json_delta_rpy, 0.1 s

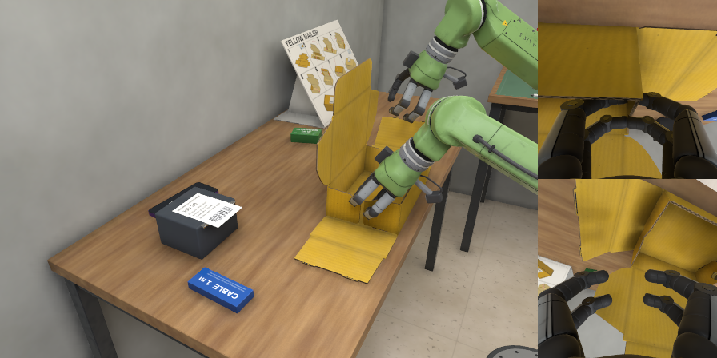R 539 -135 167, 48 1 -88, -32 93 -17, 44, tips 19 -30 131, 18 30 130, -18 29 131, -18 -29 131. L 534 107 48, 58 0 -81, 1 100 0, 0, tips 18 8 130, 18 -6 130, -18 -5 128, -18 5 128. Base. Camera 322 804 512, 46 -75 -48, -87 -50 -5

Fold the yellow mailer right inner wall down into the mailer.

{"right": {"position": {"x": -2.6, "y": -6.4, "z": 5.4}, "rotation": {"roll": -3.2, "pitch": 0.6, "yaw": 6.4}}}
